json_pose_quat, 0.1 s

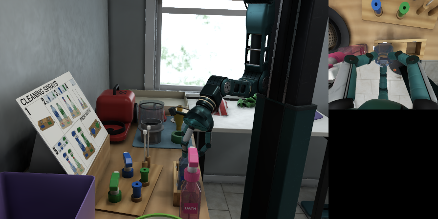R 387 116 179, 24 -3 -97, -81 -55 -18, 30, tips 0 -24 152, 19 11 152, -20 11 152. Base. Camera 820 893 602, -38 -87 -30, -92 39 3
{"arm": {"position": [0.387, 0.116, 0.179], "rotation": [0.043, -0.874, 0.471, -0.113], "gripper": 0.030, "thumb": [0.000, -0.024, 0.152], "index": [0.019, 0.011, 0.152], "middle": [-0.020, 0.011, 0.152]}, "base": [0.000, 0.000, 0.000]}

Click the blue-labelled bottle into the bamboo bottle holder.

{"arm": {"position": [0.387, 0.116, 0.171], "rotation": [0.043, -0.874, 0.471, -0.114], "gripper": 0.014, "thumb": [0.000, 0.009, 0.132], "index": [-0.018, -0.012, 0.121], "middle": [0.018, -0.011, 0.120]}}
